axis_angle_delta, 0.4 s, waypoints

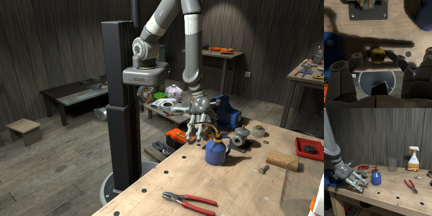R 451 -199 24, 35 -18 -92, -45 -89 0, 61, tips 0 -43 176, 30 124 157, 0 41 178, -30 124 157. Camera 501 -1148 558, -26 87 -41, 96 29 1

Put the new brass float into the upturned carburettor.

position: 0.0 0.0 -0.2; rotation: -0.51 0.81 -0.31 0.3; gripper: 3.9; thumb: 0.0 0.9 -0.1; index: 0.0 0.0 0.0; middle: 0.0 -1.0 -0.1; ring: 0.0 0.0 0.0
